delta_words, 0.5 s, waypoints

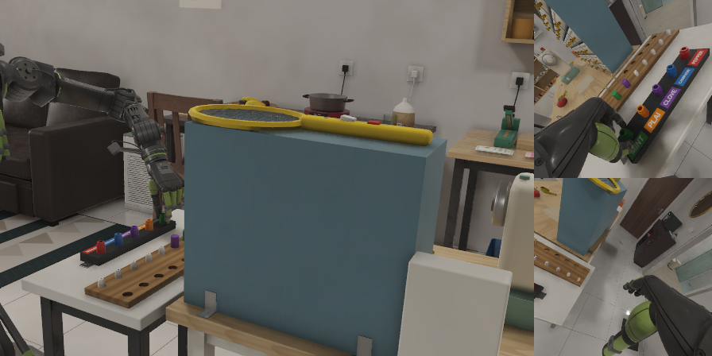R -496 250 1003, 0 100 0, 81 0 -59, 96, tips 15 -12 123, 21 106 124, 4 106 125, -13 107 122, -28 104 102. L -243 499 1380, 1 100 -4, -64 4 76, 13, tips 15 -27 125, 15 -66 126, 7 -43 68, -10 -40 60, -21 -39 54. Base. Camera 538, 1 27 96, 100 -4 0

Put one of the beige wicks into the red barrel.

R right 0 tipaway 0 L right 6 up 23 near 9 close 1t500500500i500500499m500500504r500500505l500500504 B500500500
